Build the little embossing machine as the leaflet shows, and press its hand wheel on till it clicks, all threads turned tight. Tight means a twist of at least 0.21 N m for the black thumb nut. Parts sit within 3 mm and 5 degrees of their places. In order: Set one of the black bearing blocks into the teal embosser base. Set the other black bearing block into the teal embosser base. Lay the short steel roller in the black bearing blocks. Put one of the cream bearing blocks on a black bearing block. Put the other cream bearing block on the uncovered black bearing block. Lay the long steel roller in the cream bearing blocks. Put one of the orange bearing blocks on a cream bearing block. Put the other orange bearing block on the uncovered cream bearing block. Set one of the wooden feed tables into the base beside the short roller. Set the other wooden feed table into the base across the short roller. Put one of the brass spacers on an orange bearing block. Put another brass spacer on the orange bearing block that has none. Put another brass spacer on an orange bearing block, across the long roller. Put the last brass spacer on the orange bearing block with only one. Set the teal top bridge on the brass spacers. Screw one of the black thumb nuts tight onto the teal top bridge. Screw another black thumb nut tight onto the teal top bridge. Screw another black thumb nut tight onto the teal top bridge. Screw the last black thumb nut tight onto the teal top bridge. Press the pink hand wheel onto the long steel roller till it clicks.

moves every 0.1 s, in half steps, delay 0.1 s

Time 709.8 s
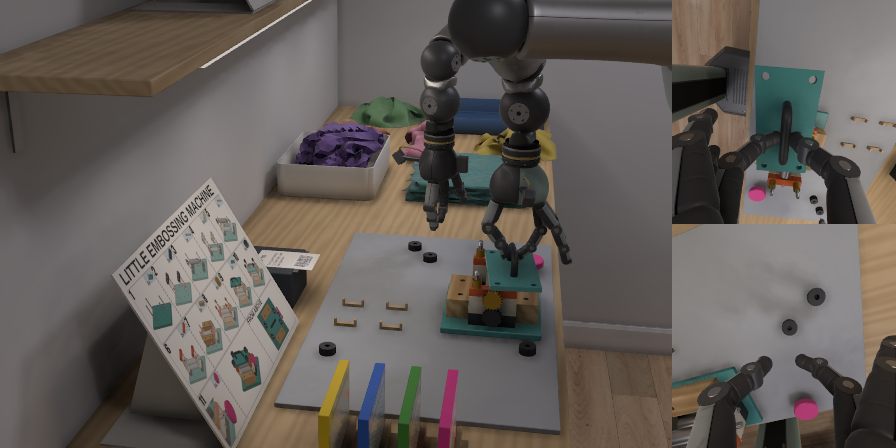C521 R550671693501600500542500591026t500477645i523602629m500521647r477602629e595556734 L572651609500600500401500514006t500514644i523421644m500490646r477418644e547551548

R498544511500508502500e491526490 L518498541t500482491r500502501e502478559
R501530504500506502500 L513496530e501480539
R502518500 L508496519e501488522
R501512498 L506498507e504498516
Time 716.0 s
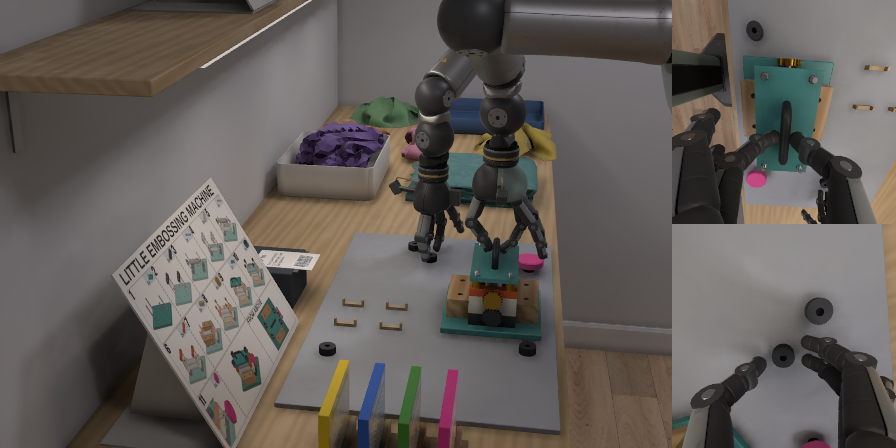C521 R548688696500600500548500588040t500471645i523528646m500528647r477603629e593566731 L569659632502600502402502520009t500515645i523422645m500488647r477422645e547553571

Re502516500 L501492498t500502500m500499499
L501484498t500506500i500494497m500494499r500494497
L501476498i500486492m500493499r500486492
L503474497t500503500i500481489m500494500r500483490
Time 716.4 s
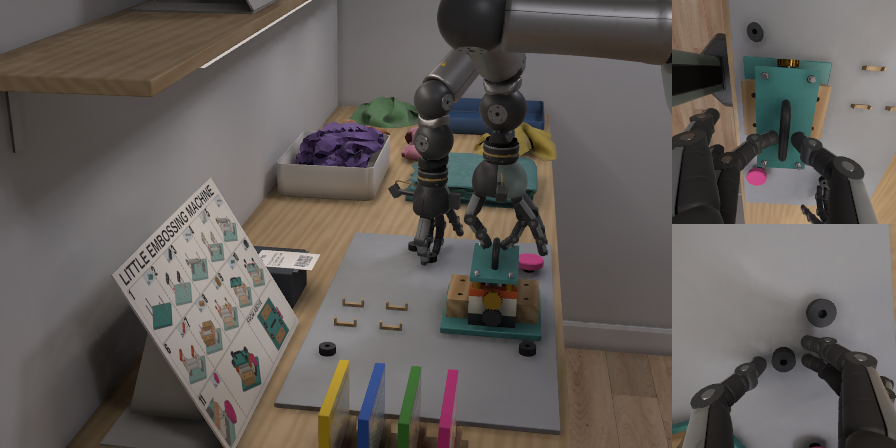C521 R548689696500600500548500587040t500471645i523528646m500528647r477603629e594568731 L569657632502600502402502520016t500518645i523420644m500485646r477420644e547552570

L502476500i500484490m500498500r500484490
L501482498i500489492m500500501r500488491
Li500494495r500492494
Li500496496
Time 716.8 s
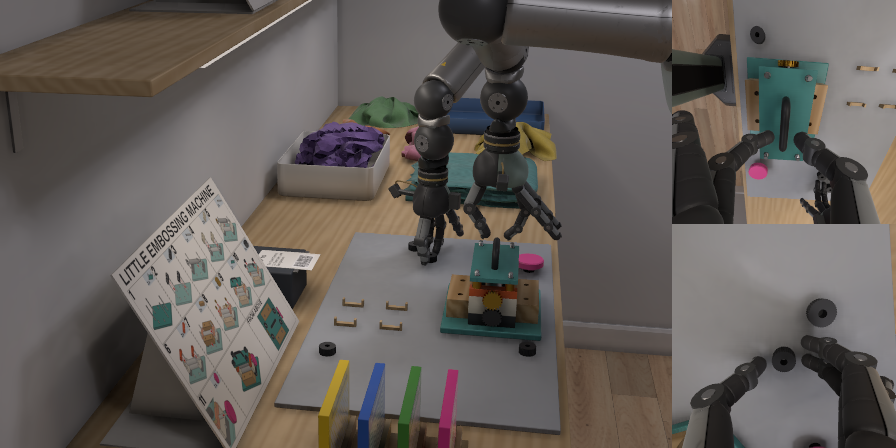C521 R548689696500600500548500588040t500471645i523528646m500528647r477603629e594568731 L569652632502600502402502520021t500520645i523401632m500481646r477401632e547549569

Lr500496496
Li500498498r500497497
Li500496496
Li500496496r500496496
R502500500 Lr500496496
hold
